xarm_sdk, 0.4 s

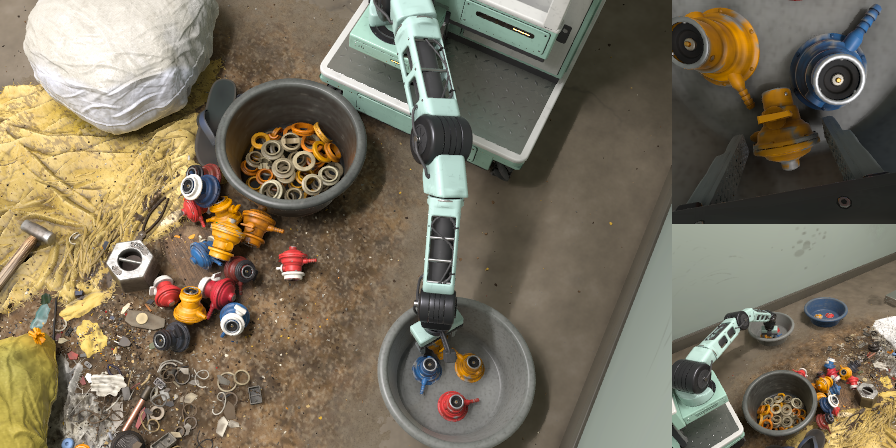R 781 286 42, -2 13 -99, 84 -54 -9, 71. Camera 1335 284 1734, -38 -18 -91, -47 88 2
arm.set_servo_cartesian([780.6, 286.2, 42.3, -174.8, -5.7, 57.0])
arm.set_gripper_position(545)

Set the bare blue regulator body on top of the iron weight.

arm.set_servo_cartesian([783.0, 285.6, 68.2, -174.8, -5.8, 57.0])
